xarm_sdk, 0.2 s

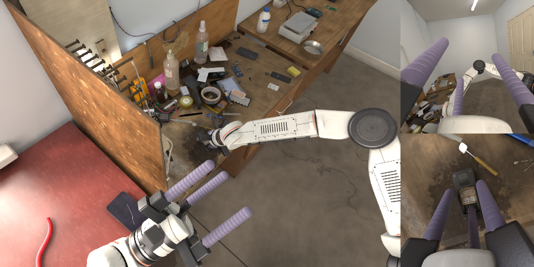R 798 -310 23, 55 -11 -83, 24 -93 28, 53. L 527 13 550, -26 -86 43, -96 28 0, 95. Camera 464 179 959, 33 -44 -83, -75 -66 5
right.set_servo_cartesian([797.9, -309.6, 22.8, 161.6, -28.8, 23.5])
right.set_gripper_position(388)
left.set_servo_cartesian([527.2, 12.8, 550.0, -0.1, -64.3, 73.5])
left.set_gripper_position(696)

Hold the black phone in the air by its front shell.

right.set_servo_cartesian([799.0, -309.8, 22.7, 162.1, -28.5, 22.8])
right.set_gripper_position(521)
left.set_servo_cartesian([527.6, 12.7, 549.8, 0.0, -64.3, 73.5])
